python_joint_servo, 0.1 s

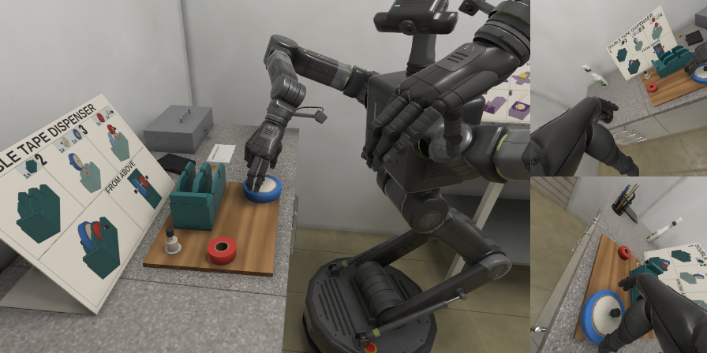R joints 117 19 -98 109 -103 57 -142, 454 66 72, 13 -10 -99, 55 83 -1, 96, tips 15 -12 123, 24 106 124, 6 106 126, -10 40 67, -22 39 60. L joints 46 118 7 106 119 -89 18, 307 423 321, 0 0 -100, -100 0 0, 96, tips 15 12 123, 21 -106 124, 4 -106 125, -13 -107 122, -28 -104 102. Torso joints 198. Base. Camera 551 761 513, -12 -84 -53, -99 14 1
right.servo_j([2.049, 0.332, -1.718, 1.898, -1.795, 0.996, -2.476])
right.gripper.move(0.096)
right.move_thumb(0.015, -0.012, 0.123)
right.move_index(0.024, 0.106, 0.124)
right.move_middle(0.006, 0.106, 0.126)
right.move_ring(-0.010, 0.040, 0.067)
right.move_little(-0.022, 0.039, 0.060)
left.servo_j([0.803, 2.063, 0.121, 1.858, 2.079, -1.553, 0.309])
left.gripper.move(0.096)
left.move_thumb(0.015, 0.012, 0.123)
left.move_index(0.021, -0.106, 0.124)
left.move_middle(0.004, -0.106, 0.125)
left.move_ring(-0.013, -0.107, 0.122)
left.move_little(-0.028, -0.104, 0.102)
torso.move(0.198)
base.move(0.000, 0.000, 0.000)

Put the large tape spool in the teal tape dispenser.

right.servo_j([2.057, 0.338, -1.699, 1.880, -1.745, 1.006, -2.504])
right.gripper.move(0.085)
right.move_thumb(0.015, 0.001, 0.124)
right.move_index(0.024, 0.093, 0.125)
right.move_middle(0.007, 0.097, 0.125)
